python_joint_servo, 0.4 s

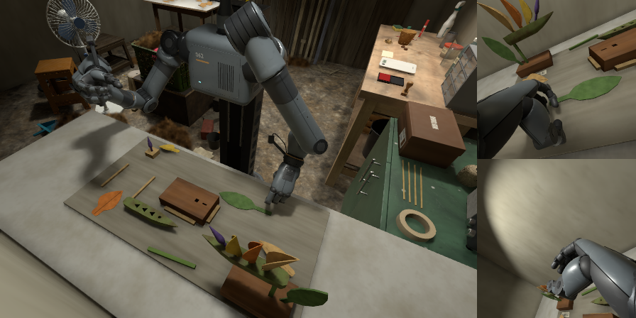R joints 23 24 6 113 -97 55 -121, 532 -62 373, -2 100 8, 100 2 -2, 24, tips 17 27 123, 25 67 125, 6 67 124, -13 40 67. L joints 127 25 146 124 -65 -57 -110, 394 377 38, 1 -21 -98, -97 -23 4, 13, tips 17 -26 108, 26 -67 109, 6 -44 74, -13 -40 66. Torso joints 616. Base. Camera 879 477 691, -64 -30 -71, -46 89 4
right.servo_j([0.393, 0.417, 0.098, 1.969, -1.696, 0.953, -2.110])
right.gripper.move(0.024)
right.move_thumb(0.017, 0.027, 0.123)
right.move_index(0.025, 0.067, 0.125)
right.move_middle(0.006, 0.067, 0.124)
right.move_ring(-0.013, 0.040, 0.067)
left.servo_j([2.220, 0.431, 2.553, 2.173, -1.139, -0.989, -1.926])
left.gripper.move(0.013)
left.move_thumb(0.017, -0.026, 0.108)
left.move_index(0.026, -0.067, 0.109)
left.move_middle(0.006, -0.044, 0.074)
left.move_ring(-0.013, -0.040, 0.066)
torso.move(0.616)
base.move(0.000, 0.000, 0.000)

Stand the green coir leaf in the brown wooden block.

right.servo_j([0.392, 0.417, 0.096, 1.971, -1.699, 0.952, -2.109])
right.move_index(0.025, 0.068, 0.125)
right.move_middle(0.006, 0.068, 0.124)
left.servo_j([2.186, 0.166, 2.555, 2.134, -1.054, -1.016, -1.675])
left.move_middle(0.006, -0.043, 0.075)
